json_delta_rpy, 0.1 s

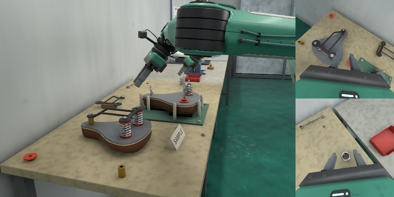R 672 -475 79, 61 -22 -76, -34 -94 0, 56. L 657 225 191, 55 31 -77, 48 -88 0, 32. Base. Camera 283 1029 414, 37 -88 -31, -93 -38 -3

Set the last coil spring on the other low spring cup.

{}
